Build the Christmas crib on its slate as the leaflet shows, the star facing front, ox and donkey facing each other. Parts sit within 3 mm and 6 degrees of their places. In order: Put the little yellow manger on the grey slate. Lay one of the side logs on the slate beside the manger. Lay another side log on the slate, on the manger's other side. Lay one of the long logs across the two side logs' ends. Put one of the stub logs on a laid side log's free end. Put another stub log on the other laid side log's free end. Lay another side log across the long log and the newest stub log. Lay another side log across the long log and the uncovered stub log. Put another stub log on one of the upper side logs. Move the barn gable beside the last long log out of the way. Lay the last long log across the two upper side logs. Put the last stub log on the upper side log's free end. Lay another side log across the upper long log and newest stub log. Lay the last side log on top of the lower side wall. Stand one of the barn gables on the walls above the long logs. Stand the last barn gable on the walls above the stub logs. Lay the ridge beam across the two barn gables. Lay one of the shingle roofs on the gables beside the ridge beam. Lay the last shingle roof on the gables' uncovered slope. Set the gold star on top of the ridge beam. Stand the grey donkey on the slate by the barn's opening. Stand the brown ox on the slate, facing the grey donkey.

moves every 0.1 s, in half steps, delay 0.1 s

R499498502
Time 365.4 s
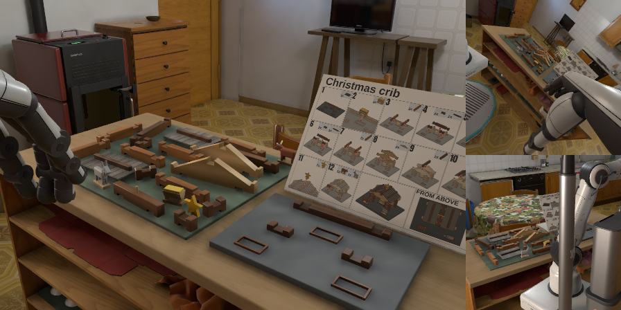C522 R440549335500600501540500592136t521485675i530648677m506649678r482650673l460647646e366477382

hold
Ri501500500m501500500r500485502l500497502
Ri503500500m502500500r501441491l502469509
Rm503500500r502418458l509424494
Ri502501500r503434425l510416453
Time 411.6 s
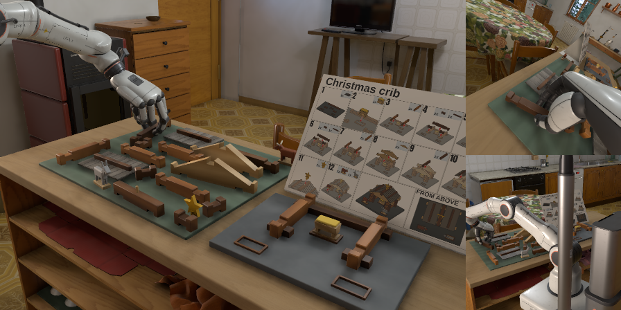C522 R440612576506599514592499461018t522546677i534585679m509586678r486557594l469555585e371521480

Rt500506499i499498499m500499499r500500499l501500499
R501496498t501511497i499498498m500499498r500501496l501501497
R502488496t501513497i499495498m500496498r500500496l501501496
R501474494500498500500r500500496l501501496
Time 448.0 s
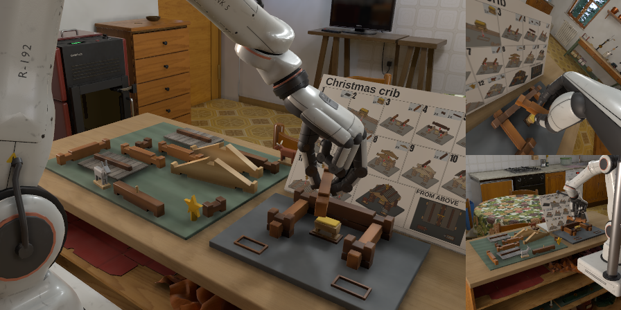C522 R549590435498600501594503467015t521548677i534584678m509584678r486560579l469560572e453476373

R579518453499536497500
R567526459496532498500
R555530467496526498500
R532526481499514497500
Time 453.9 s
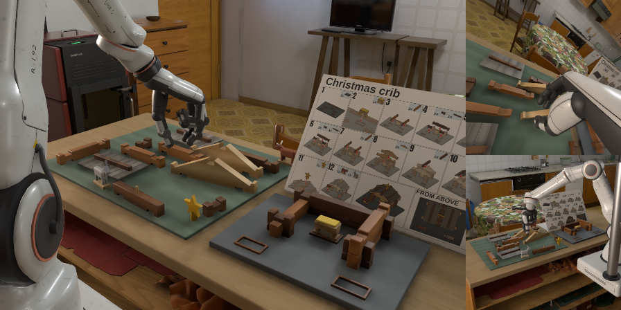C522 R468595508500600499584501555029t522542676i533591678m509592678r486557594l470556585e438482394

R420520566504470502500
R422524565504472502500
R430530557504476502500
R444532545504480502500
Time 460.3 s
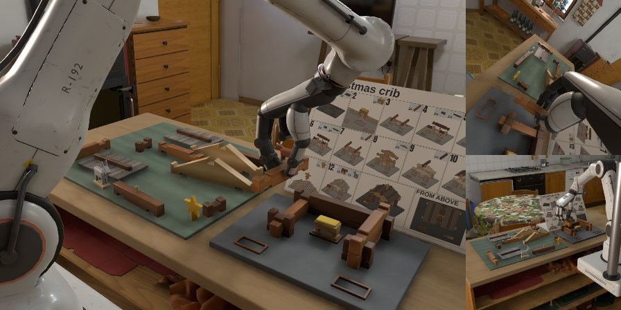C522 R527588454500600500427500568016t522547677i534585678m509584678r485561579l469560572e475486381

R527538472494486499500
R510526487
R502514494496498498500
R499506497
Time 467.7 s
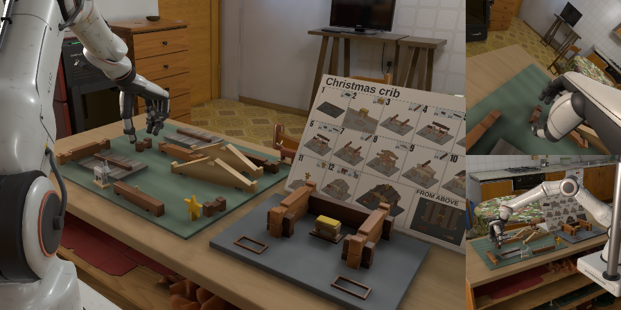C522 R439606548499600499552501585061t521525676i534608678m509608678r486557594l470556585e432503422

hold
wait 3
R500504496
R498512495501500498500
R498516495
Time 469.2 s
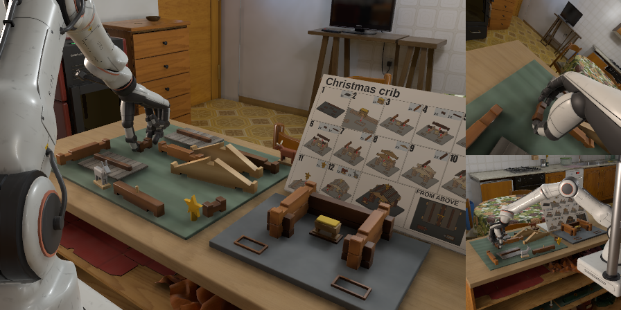C522 R439613548500600500552500585050t521530676i534602678m509602678r486557594l470556585e431505423

Rt500503500i499500500
R499496497t501507499i500498499m500498499r500500497l500500497
R500484496t501510498i500495499m500496498r500500496l501500496
R503470493r500500496l501501496
R517454481500506500500t500509499i499494499m500495499r500500496l501501496
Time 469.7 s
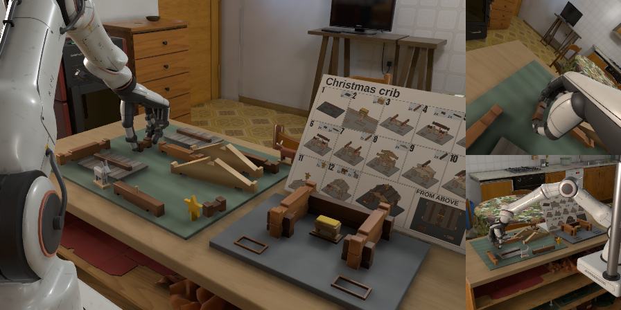C522 R439612548500600500552500585048t522532676i534601678m509600678r486557591l470556582e431505423

R531446463500512500500r500500496
R548444444500518500500t501508499i499493499m500499500r500501496l500501497
R560452432500522500500t502509499i499492499m500499501r500501496l500501497
R566462426497526501500
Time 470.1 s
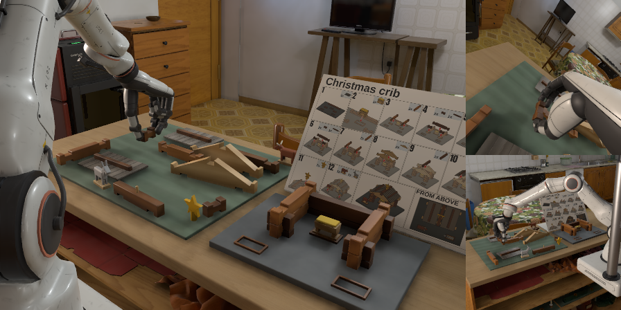C522 R445601541500600500559499581044t521533676i534601678m509596677r486557586l470557577e433497415

R565468424497526501500i499491499r500501496l500501497
R568472423496528498500
R569476421496528498500
R569480421498528499500t502509498i499491498m500499499r499502498l500501499
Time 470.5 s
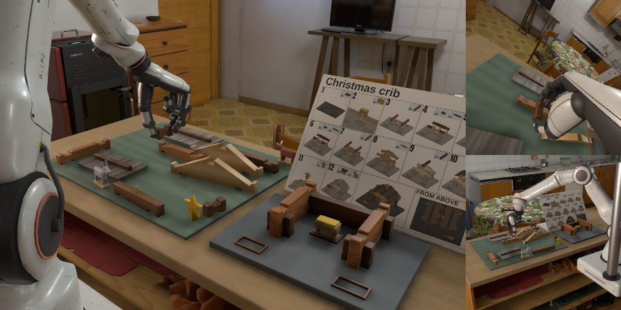C522 R459594525500600501574500568044t521534677i534601679m509596678r486559581l469559574e437487404

R569482421498526499500
R570484419496528498500
R569486421496528498500
R569488421496528498500
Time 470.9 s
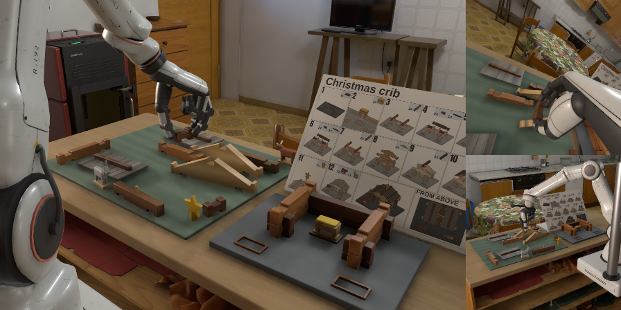C522 R474590508500600501586500552043t521533676i534601678m509595677r486560580l469560573e439481393

R571488421498528499500
R571490420498528499500
R571490420498528499500
R571492420496528498500
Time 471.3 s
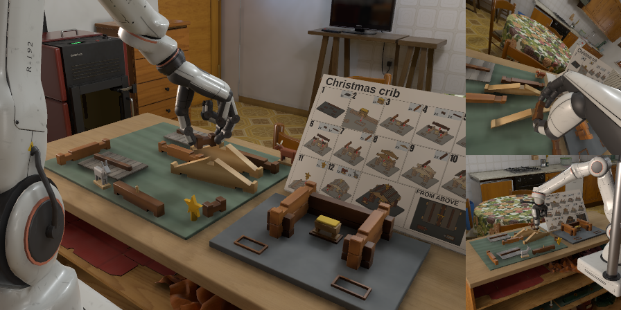C522 R489588492500600501594500533043t521533676i534601678m509595677r486560580l469560573e442477384

R570492419496528498500
R570494419498528499500
R571494420498528499500t503509498i498491498m500501500r500501499
R571496420496528498500
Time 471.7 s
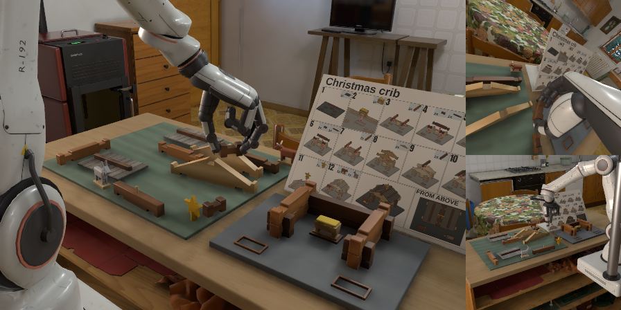C522 R503586474500600501599500513043t521533676i534601678m509595677r486560580l469560573e443475377

R571496420496528498500
R570498419498528499500
R569498421499528497500
R571500420499530497500
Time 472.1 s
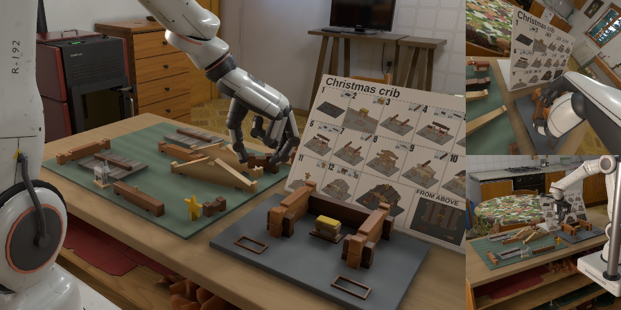C522 R518586458499600500600501492044t522533676i533601678m509596677r486561579l469560573e445474372

R571502420498530499500
R571502421496528498500
R569504421496528498500
R570506419499528497500
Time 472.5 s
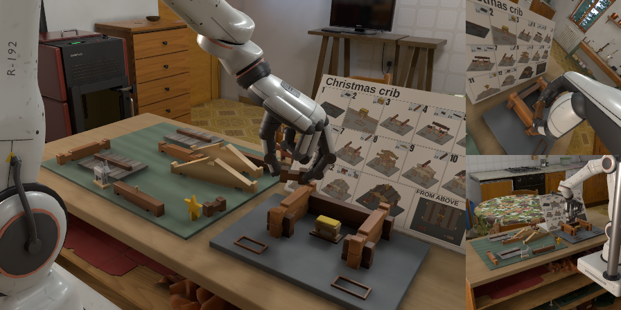C522 R533586441499600500596501471044t522533676i533601678m509596677r486561579l469560573e447474370

R570508419499528497500
R569510421498528499500
R567514424496526498500
R559520434497524497500
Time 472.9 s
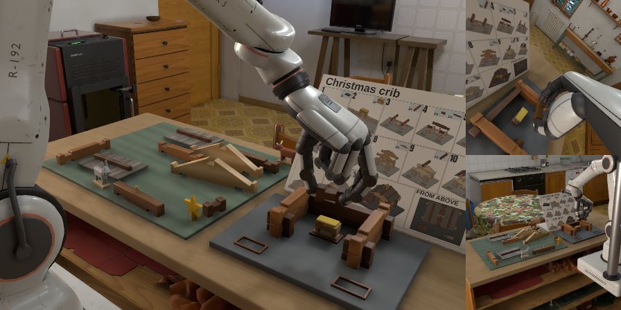C522 R546587425499600500589501455044t522533676i533601678m509596677r486561579l469560573e452475370

R546524448499520497500
R529524469
R512518488
R502510496
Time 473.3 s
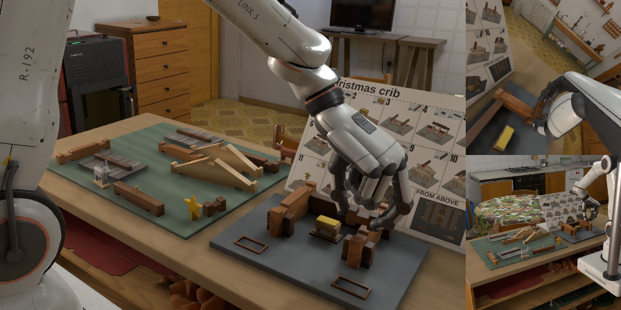C522 R558593412499600500581501441044t522533676i533601678m509596677r486561579l469560573e458477372

R498502499499502497500
hold
R498498499498500499500
hold
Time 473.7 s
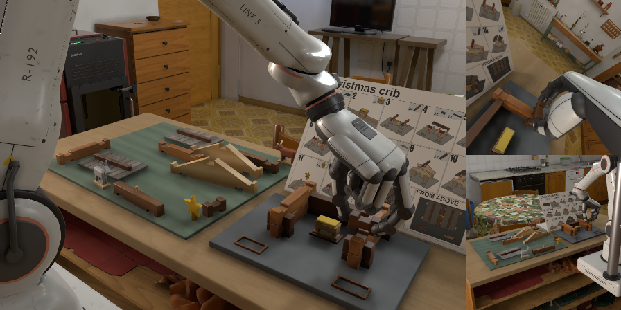C522 R558594412500600500580500440044t522533676i533601678m509596677r486561579l469560573e459477373

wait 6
R498500499
hold
hold
R498498499
hold
hold
R496498498502506501500
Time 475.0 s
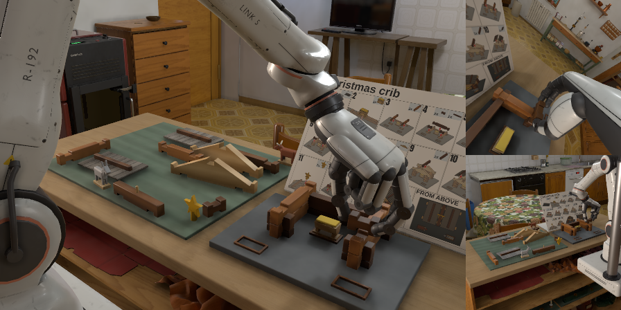C522 R558594412500600499580499440044t522533676i533601678m509596677r486561579l469560573e459477373

R494498498502510501500
R494500498500512500500
R494502498500512500500
R498506499
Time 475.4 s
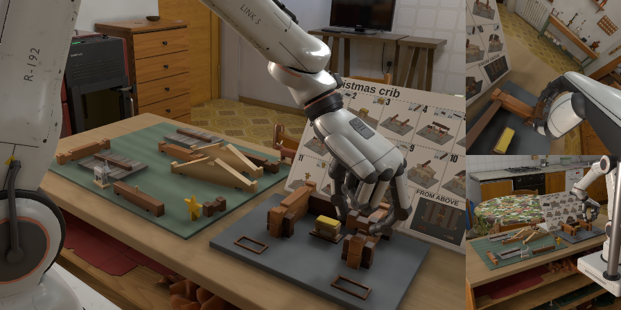C522 R557594412500600500577500437044t522533676i533601678m509596677r486561579l469560573e459477373

R498510499
R498512499
R498514499
R499514497
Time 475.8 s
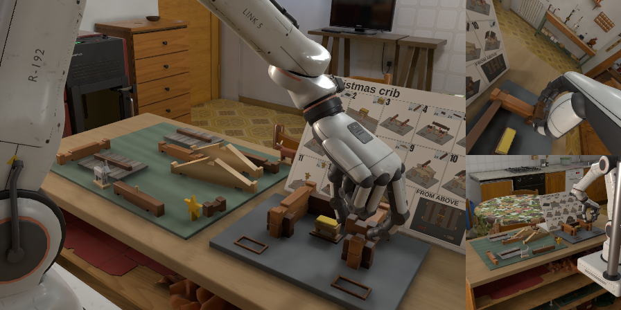C522 R557596412500600499575500433044t522533676i533601678m509596677r486561579l469560573e461478375

R499514497t501507499i499493499m500501501
R498508499t500502500i500498500m500500501
R498504499t500499500i500501500m500501500
Rt500499500i500501500m500501499
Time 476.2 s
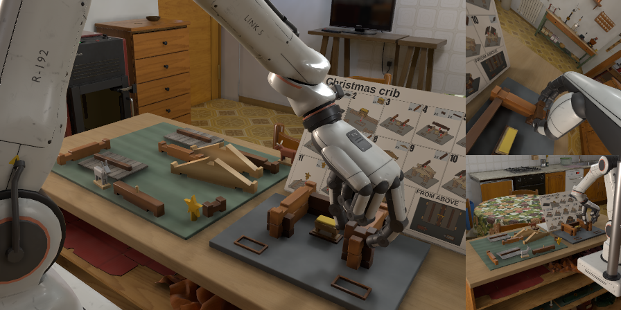C522 R557599412500600499575500433045t521533676i534601679m509597678r486561579l469560573e462478376

Rt500498500i500502500m500502500
Rt500498500i500502500m500503500
Rt500494500i500505500m500508500r500499502l500499502
Rt500493500i500506499m500510500l500500504
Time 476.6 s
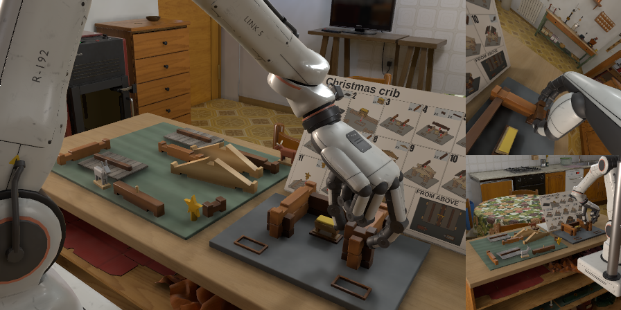C522 R557600412500600499575500433049t521531676i534604679m509599677r486561579l469560573e462479376

Rr500497508l500498505
Ri500502500m500504501r500498506l502497508
R500496500
R500484500r500500503l501498504
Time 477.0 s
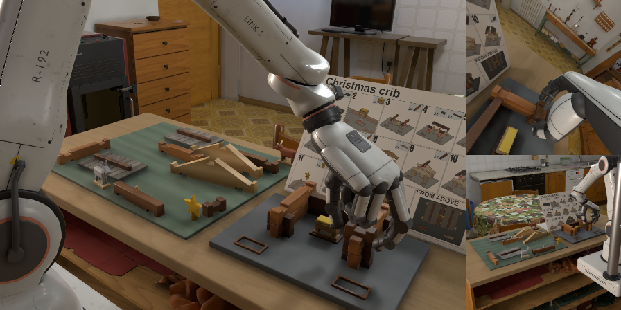C522 R557600412500600499575500433063t521524676i534609678m509608677r486558585l468558578e462479376

R498472499t500503501i500497500m500497500r500499507l500499503
R496460505500498500500t500509501i500491500m500491500
R491456516500492500500t500512500i500487500m500488500
R484458543500480500500t500512500i500487500m500488500
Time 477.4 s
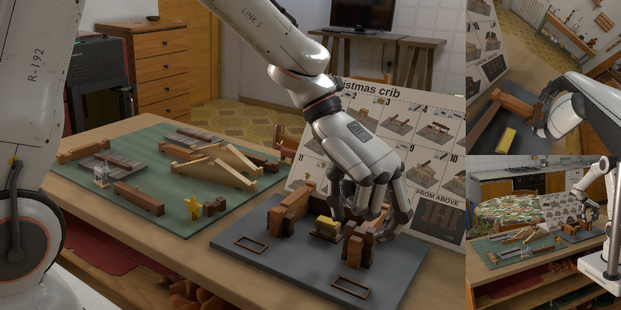C522 R557594412500600500575500434057t521528677i534606678m509605678r486557593l469555584e460477374

R475466570500470500500t500511500m500489500
R470476581500466500500t500503499i500498499m500498499r500501499
R470482581500464500500t500500499i500497500m500498500r500501500
R470488581500462500500t500499500i500499500
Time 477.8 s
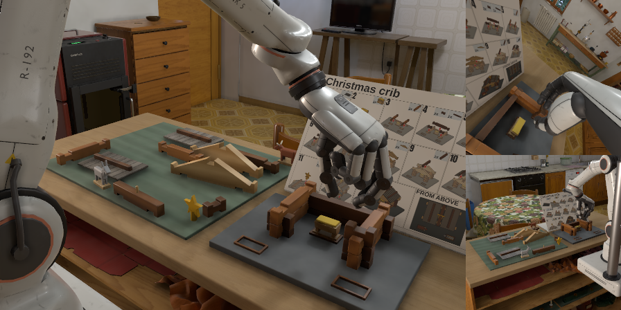C522 R552587426500600499586499450030t521541677i534593678m509592678r486557594l469555584e455476373

R469492582502462501500t500504500i500498500m500497500r500500499l501501499
R469494582502464501500t500501500i500498500r500499500l501500500
R470494581502464501500i500499500
R469496582504462502500t500503499i500498499m500498499r500500499l500500499
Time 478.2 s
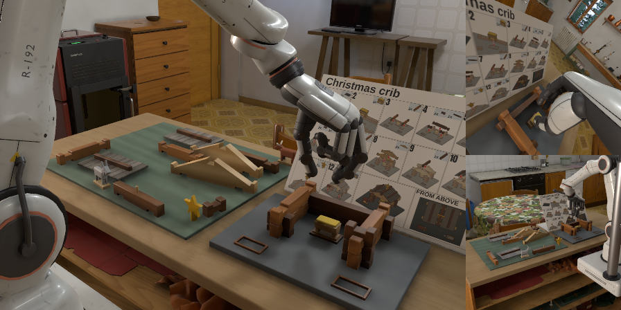C522 R546585444501600498597499475027t521542676i534591678m509590678r486557593l470556584e453476376

R470500581504464502500t500501500i500499500m500499500r500501500l500500501
R471500579502464501500t500501500i500499500l500501500
R470502581502462501500t501504500i499498500m500498500r500500498l500501498
R472504581504462502500t501509498i499495499m500496499r500500496l501501496
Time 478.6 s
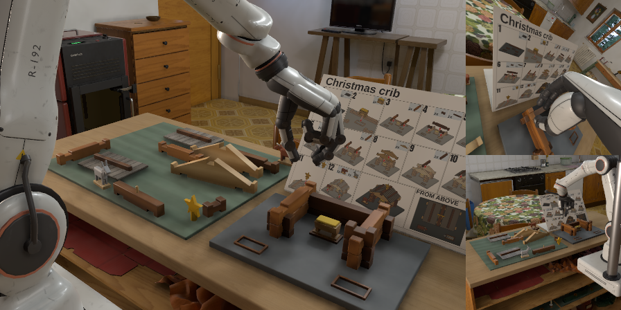C522 R540585460500600498600500499025t521543676i534590678m509589677r486557593l470555584e453477379

R472504581504464502500t500499500i500501500m500501500r500500501l500499501
R470506581504464502500t499496501l500500502
R470508581504464502500l500500502
R472512580504464500500l501500501
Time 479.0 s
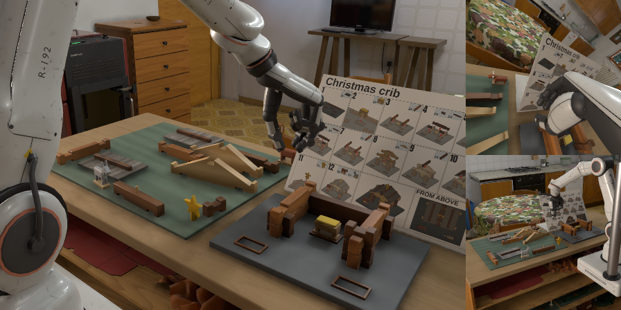C522 R533586480500600498595501530023t521545676i533589678m509589677r486557593l470556584e454480385

R472514580503462499500
R471516579502462501500
R472520581504464502500
R472528580504464502500
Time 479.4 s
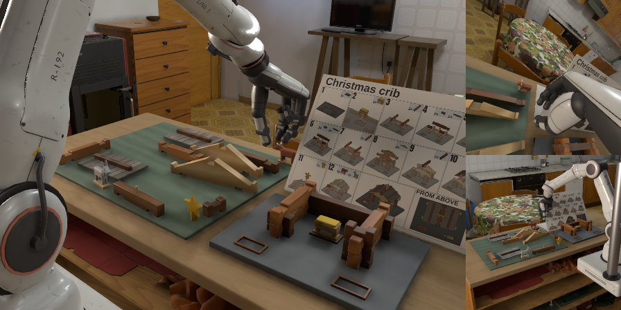C522 R527590498500600498583501556025t521543676i533590678m509589678r486557594l470556585e457484393

R472536580504464502500
R478546567504470500500
R483552549504478500500
R491542527504488502500
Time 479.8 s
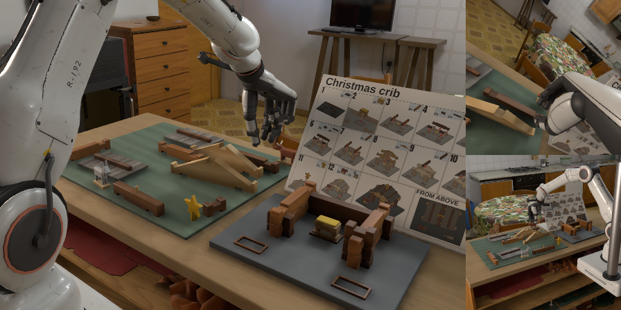C522 R522597515500600498566502575025t521543676i533590678m509589678r486557594l470556585e460491403

R497526507
R501510498
R502504496504500502500
hold
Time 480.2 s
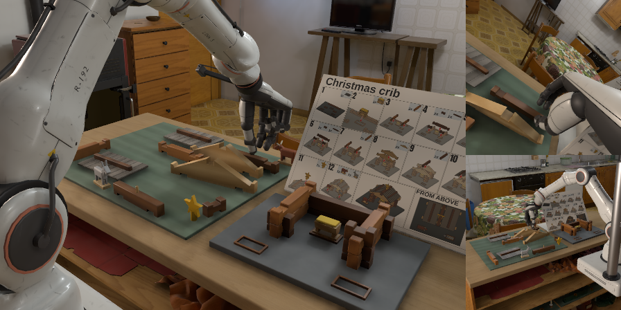C522 R520604519500600498562501578025t521543676i533590678m509589678r486557594l470556585e462494407

hold
hold
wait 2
R502498496
hold
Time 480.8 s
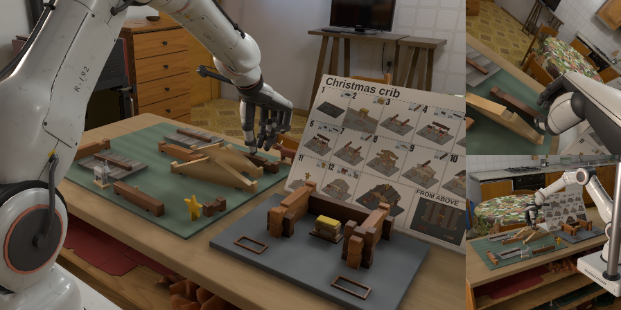C522 R520604519499600500562501579025t521543676i533590678m509589678r486557594l470556585e462494407

hold
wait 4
R499506497
R497516497
R497520497
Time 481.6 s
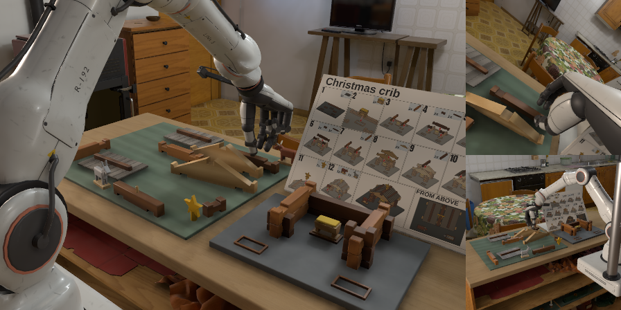C522 R521605519499600500562501579025t521543676i533590678m509589678r486557594l470556585e462494407

R499518497501500498500
R501518498
R499518497t500503500i500498500m500498500
R501514498t500505500i500496500m500496500
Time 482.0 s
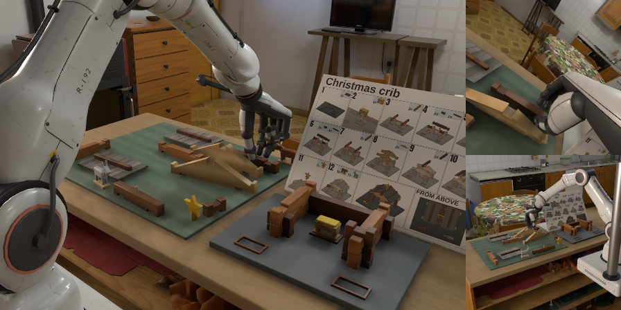C522 R520610519500600500562500579025t521543676i533590678m509589678r486557594l470556585e463496408

R501506498t500505500i500496500m500496500
R501502498t500504500i500496500m500496500
Rt500499500i500496500m500499500
Rt500503499i500500499
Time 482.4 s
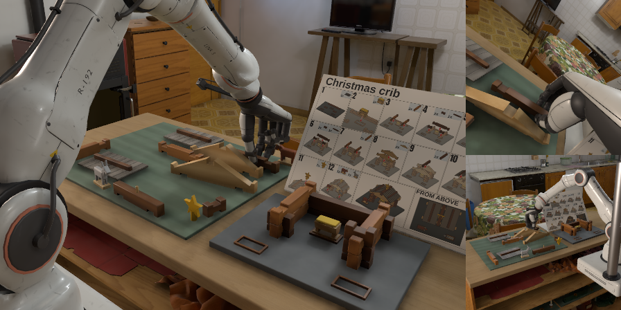C522 R520612519500600500562500579018t521546677i534585678m509585678r486557594l470556585e463497409

Rt501508498i500500499m500498499r500500498l500500498
R499496497t501512497i499498499m500496498r500500496l500500496
R499488497i499496499r500500496l501500496
R501480498i499495499r499500496l501501496
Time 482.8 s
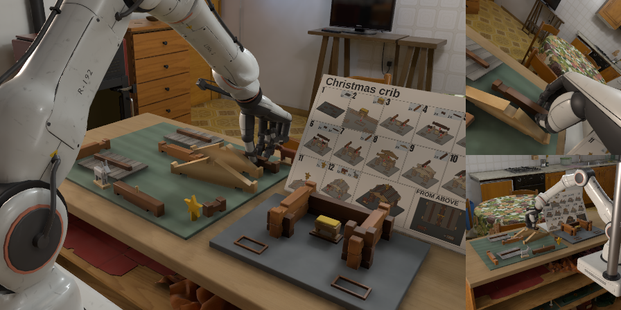C522 R520612519500600500562500579016t521548676i534586678m509586678r486557592l470556582e463496409

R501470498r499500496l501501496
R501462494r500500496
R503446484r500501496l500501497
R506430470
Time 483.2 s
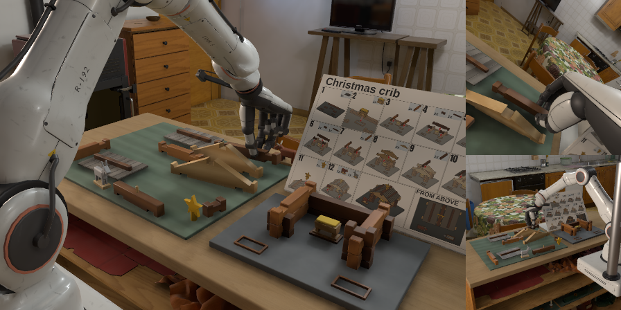C522 R520605518500600500562500579016t521548676i533586678m509585677r486557586l470557577e462494407

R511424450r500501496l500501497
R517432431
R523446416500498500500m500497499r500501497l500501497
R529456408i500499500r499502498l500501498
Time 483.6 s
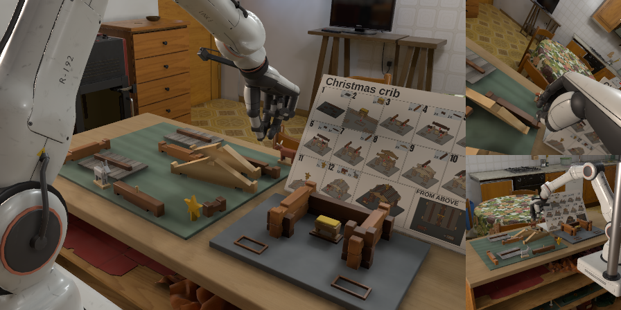C522 R523590507501600501562499579003t522557674i533581677m509581676r486558582l469558574e459486396

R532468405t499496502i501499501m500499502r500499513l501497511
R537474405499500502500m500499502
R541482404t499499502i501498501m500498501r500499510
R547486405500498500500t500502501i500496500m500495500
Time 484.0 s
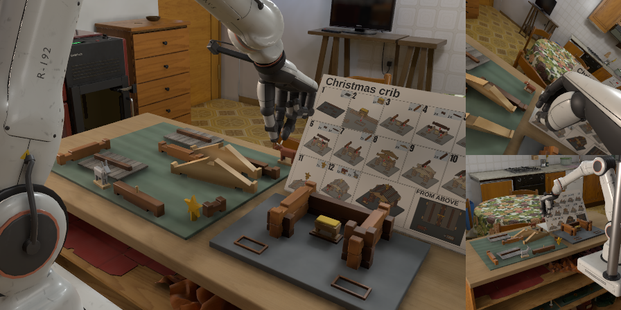C522 R530584487501600502561498579005t521553676i534580678m509580678r486557593l470555583e456479382

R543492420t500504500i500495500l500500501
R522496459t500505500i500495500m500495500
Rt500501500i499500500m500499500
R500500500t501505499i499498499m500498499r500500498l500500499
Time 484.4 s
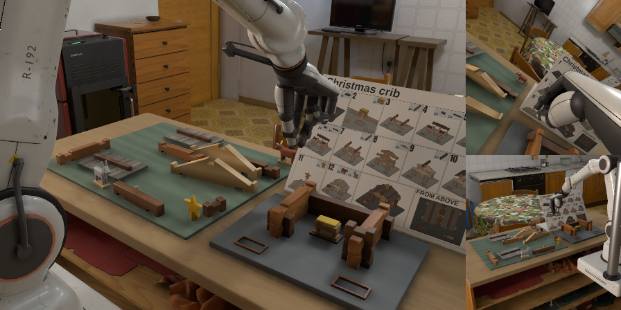C522 R536582474500600503560498580000t521558677i534575678m509574678r486557594l470555585e455476375

Rt501509497i499496498m499496498r500500496l501500496
Rt501510497m499495498r500500496l501501496
Rt500505498i500497499m500497499r500500497
R495490502t500502499i499500500m500500499
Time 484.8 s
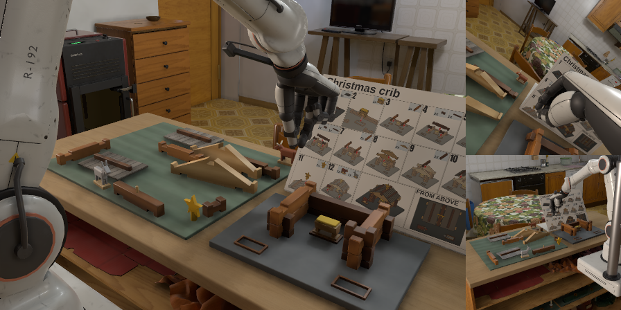C522 R537582474501600502560498580000t522560676i533574677m508573677r486557590l470556581e455477375

R489476511t500493500i500508501m500508500r500500501l501500501
R472468529t500484501i501514501m500516501r500500503l500500503
R454472552500502500500t500482501i501515500m500516501
R439484567r500500503l500500503
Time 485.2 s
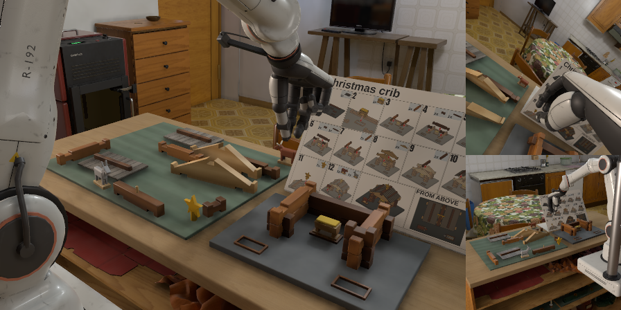C522 R533578479501600502561498579015t521549676i534585678m509586678r486557592l470556583e454476375

R434496574499502502500i500504500l500499502
R430506577499502502500t500499500
R430512577500502500500
R433520576500502500500
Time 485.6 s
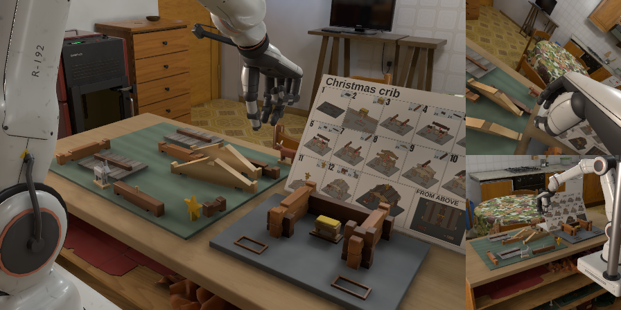C522 R520577494500600501562500578029t521541677i534591678m509592678r486557594l470555585e453478381

R434526574500504500500
R437536571
R439544567502502501500
R450554555
